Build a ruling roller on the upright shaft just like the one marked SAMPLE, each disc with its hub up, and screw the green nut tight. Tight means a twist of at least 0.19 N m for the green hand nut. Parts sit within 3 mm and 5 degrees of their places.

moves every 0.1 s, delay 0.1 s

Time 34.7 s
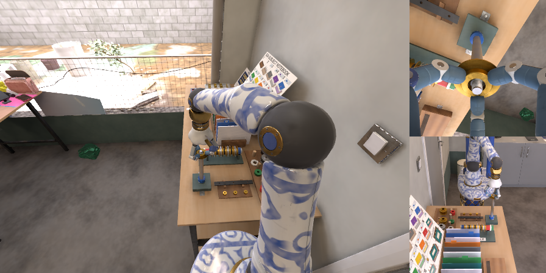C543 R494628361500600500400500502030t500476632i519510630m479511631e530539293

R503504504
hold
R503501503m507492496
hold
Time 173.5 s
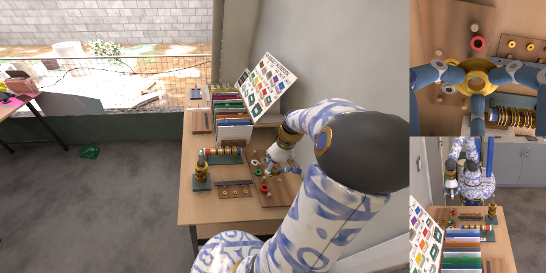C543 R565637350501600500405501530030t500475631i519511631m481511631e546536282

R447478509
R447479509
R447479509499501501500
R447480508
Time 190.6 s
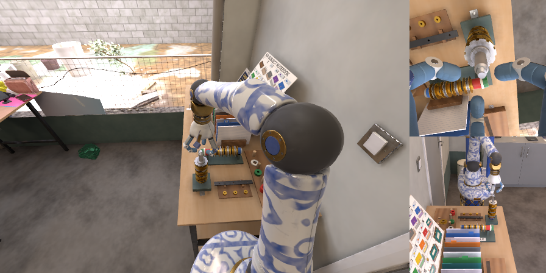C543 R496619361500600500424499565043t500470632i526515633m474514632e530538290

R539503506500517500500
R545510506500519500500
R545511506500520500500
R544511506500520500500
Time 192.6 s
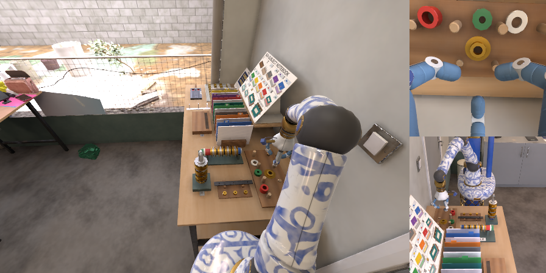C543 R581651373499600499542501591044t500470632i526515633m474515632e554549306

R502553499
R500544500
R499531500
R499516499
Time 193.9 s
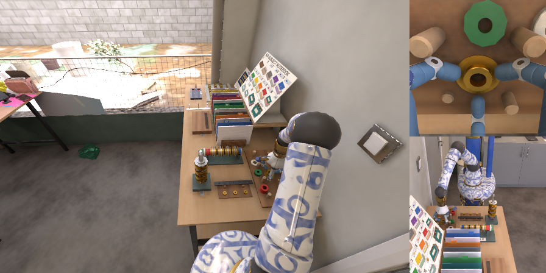C543 R582678373500600500544500590044t500470632i526515633m474515632e559560318

hold
hold
hold
Rt500504500i498499500m502498500
Rt500506500i493496500m507496500
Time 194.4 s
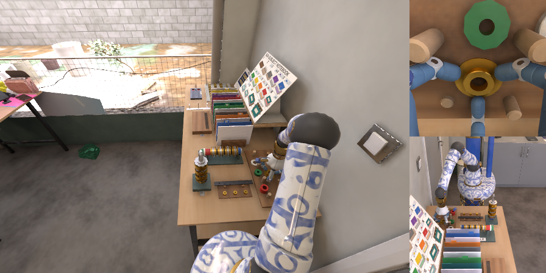C543 R582680373500600500544500590043t500470632i526515633m474515632e559561318

Ri491495500m509494500
Rt500504500i496498500m504498500
Rt500503500i501501500m499501500
Rt500499499i496498498m503499498
Rt500502497i491495495m509495495
Rt500506496i486492492m513492493
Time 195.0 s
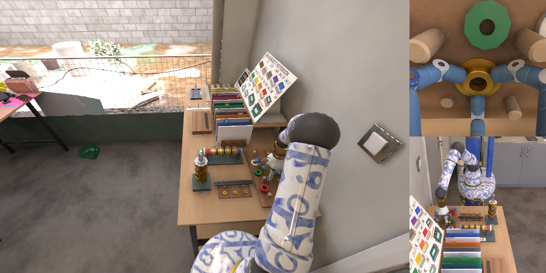C543 R582680373500600500544500590032t500476632i521512633m479512632e559561318

Rt500508496m514493492
Rm513495493
hold
hold
Rm513494493
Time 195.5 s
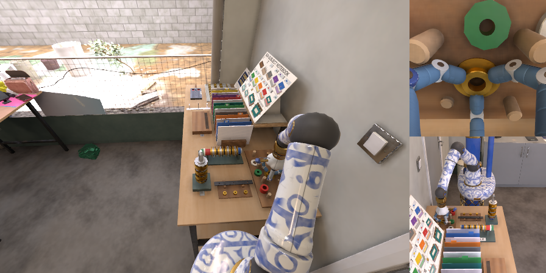C543 R582680373500600500544500590029t500477631i520510632m480510632e559561318

hold
R500499500
R500492500
R499482500500499500500
R498467500500497500500
R496455500500494500500
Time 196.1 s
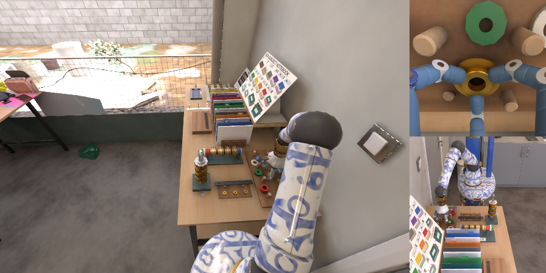C543 R582675373500600500543500590029t500476631i520510632m480510632e559559317

R491448499500492500500
R485447498499490500500
R477450497499488500500
R470454496499485500500
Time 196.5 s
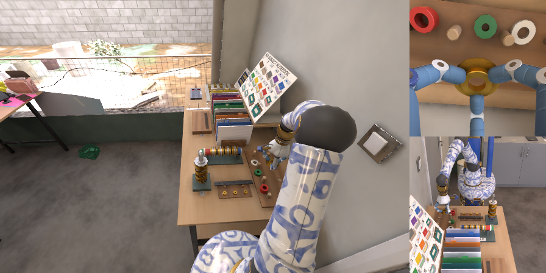C543 R577654373500600500532500595029t500477631i520510632m480510632e554550308

R464459495500483500500
R459464495500482500500
R455470494499481500500i487495493
R452475494499481501500
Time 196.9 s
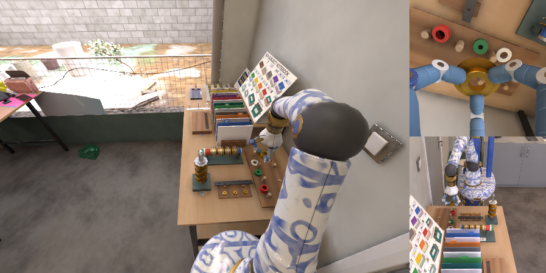C543 R562638370501600501508499600029t500477631i520510632m480510632e547542298

R452478494499481501500
R451479494499481501500
R451480494500481500500
R451481493500481500500
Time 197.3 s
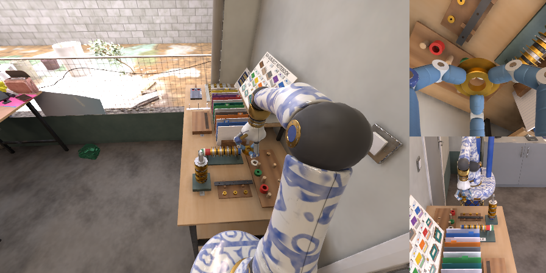C543 R539627367500600500477500597029t500477631i520510632m480510632e539538290

R450482493499482501500
R448484493499483501500
R446489493500486501500
R445493493500489500500
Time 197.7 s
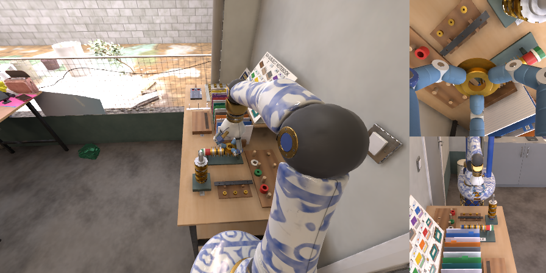C543 R521621365500600500456500590029t500477631i520510632m480510632e535537288

R446498493500492500500
R449502493500495501500
R460503495
R473503496
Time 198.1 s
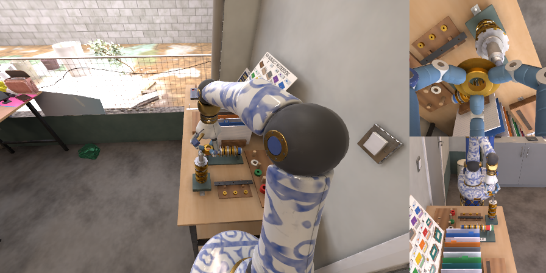C543 R499621361500600500447500585029t500477631i520510632m480510632e531537289

R486502498
hold
hold
hold
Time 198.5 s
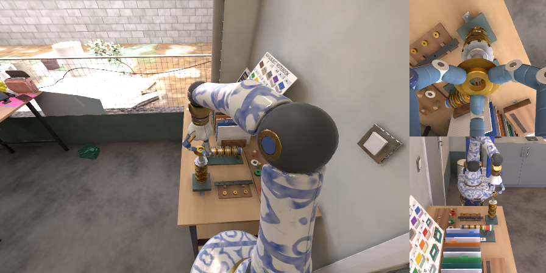C543 R494622361500600500448500585029t500477631i520510632m480510632e529538290

R500501500
R500503501t500506497i486495493m514495492
R500504501
R500505501
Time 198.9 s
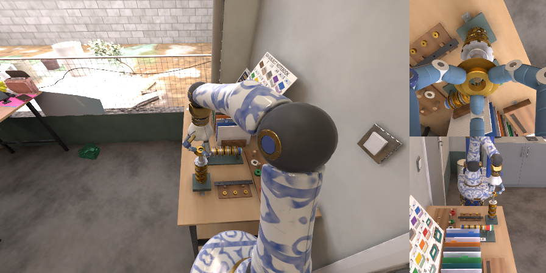C543 R494623361500600500448500585029t500477631i520510632m480510632e529538290

R500505500
R500505500
R500505500
R500506500
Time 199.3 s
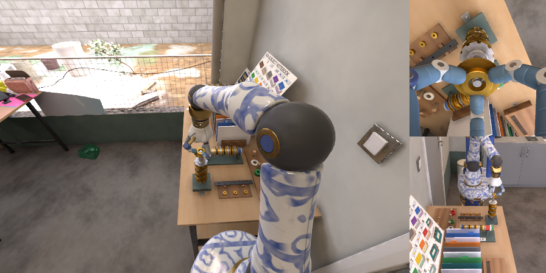C543 R493625361500600500448500585029t500477631i520511632m480510632e529538291

R500506500
R500505500
R500505500
R500506500
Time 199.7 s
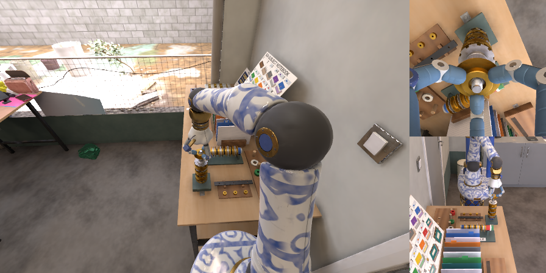C543 R493628361500600500447499585029t500477631i520511632m480510632e529539292

R500506500
R500505500
R500505500
R501505500
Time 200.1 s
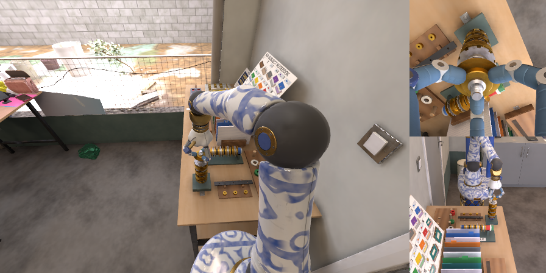C543 R493630361500600500447500585029t500477631i520511632m480510632e529539293

R501505500
R500505500
R500506500
R500506500
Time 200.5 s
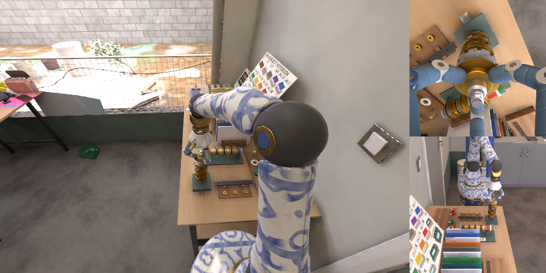C543 R493633361500600500447500585029t500477631i520511632m480510632e528539294

R500505500
R500505500
R500506500
R500506500
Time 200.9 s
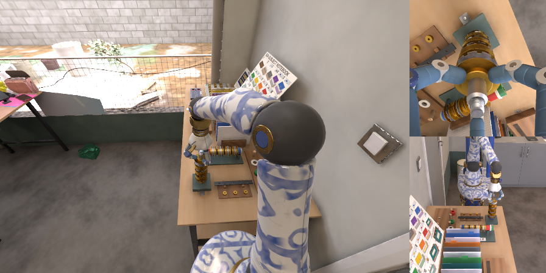C543 R493635361500600500447500585029t500477631i520511632m480510632e528540295

R500504500
R500502500
hold
hold
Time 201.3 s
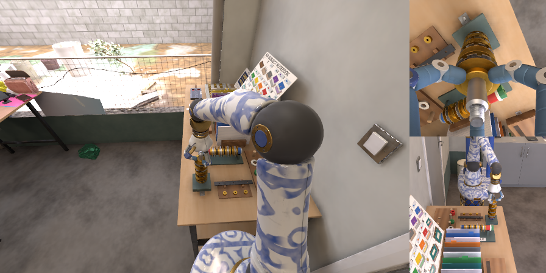C543 R493637361500600500447499585029t500477631i520511632m480510632e528540295

Rt500505498i488496493m512496493
Rt500502499i495498497m505498497
Rt500499500i500500501m500500501
Rt500499500i501501500m499501500
Rt500498500i501501500m499501500
Rt500498500i502501500m498501500
Rt500495500i504503500m496503500
Ri506504500m495504500
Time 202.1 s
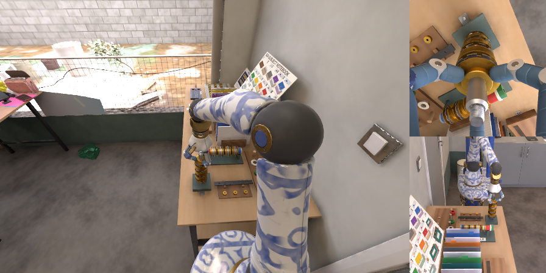C543 R493637361500600500447499585035t500474632i522512633m478511632e528540295

Ri505504500m495504500
Rt500499501i504503500m496503500
Ri503502500m498502500
R500492499i502502500
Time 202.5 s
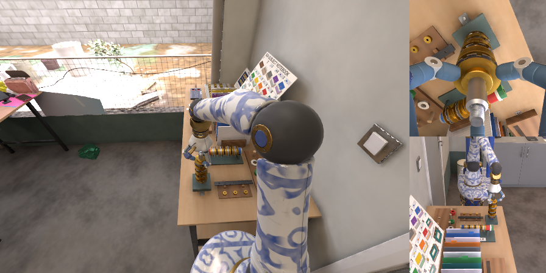C543 R493637361500600500447499585046t500470632i527516632m473515632e528540295

R501480498t500498501
R501465498t500501500i498499500m501499501
R501454499t500501500
R510462498499503500500m502499500
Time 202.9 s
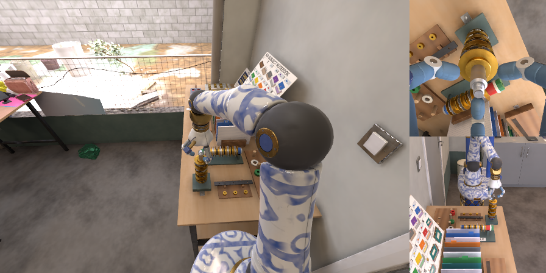C543 R494626361500600501448499585047t500470633i528516632m473516633e529539292

R524478496499508500500
R539496495499514500500
R548508493499517499500
R551514492500518499500
